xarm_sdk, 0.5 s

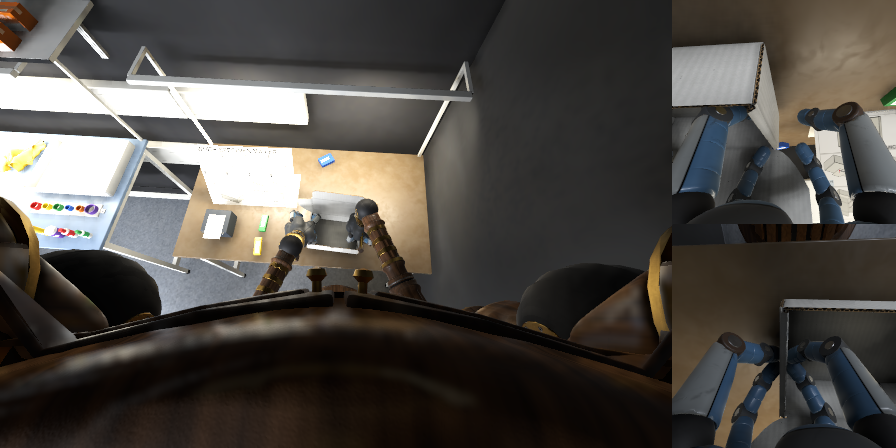R 452 -95 42, 1 0 -100, 76 66 1, 11, tips 0 -18 170, 15 2 169, 4 13 167, -14 -4 167. L 487 149 80, 61 -5 -79, -45 80 -40, 67, tips 0 40 178, 49 -1 179, -2 -47 179, -39 1 178. Base. Head 2 69. Camera 88 3 1111, 36 1 -93, 3 -100 0
right.set_servo_cartesian([452.1, -94.8, 41.9, 179.7, 0.1, 130.9])
right.set_gripper_position(48)
right.move_thumb(0.0, -17.7, 169.5)
right.move_index(15.3, 2.0, 169.0)
right.move_middle(4.2, 12.9, 167.1)
right.move_ring(-13.7, -3.9, 167.5)
left.set_servo_cartesian([487.5, 149.3, 79.7, -153.1, 27.9, -137.4])
left.set_gripper_position(291)
left.move_thumb(0.0, 39.9, 178.2)
left.move_index(48.6, -0.5, 179.4)
left.move_middle(-1.9, -46.6, 178.9)
left.move_ring(-38.7, 0.7, 177.7)
base.move(0.0, 0.0, 0.0)
head.move(1.6, 68.7)

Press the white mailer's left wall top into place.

right.set_servo_cartesian([451.0, -96.6, 38.0, 179.9, 0.1, 131.0])
right.set_gripper_position(2)
right.move_thumb(0.0, -16.2, 168.7)
right.move_index(4.1, 0.3, 162.5)
right.move_middle(2.3, 4.9, 163.1)
right.move_ring(-7.6, 0.2, 164.3)
left.set_servo_cartesian([483.5, 159.5, 76.9, -146.9, 21.3, -123.5])
left.set_gripper_position(301)
left.move_thumb(0.0, 44.1, 178.7)
left.move_index(47.5, 4.6, 178.5)
left.move_middle(-0.1, -44.2, 178.1)
left.move_ring(-43.9, 0.0, 178.6)
base.move(-0.1, -0.2, 0.0)
head.move(1.5, 68.6)
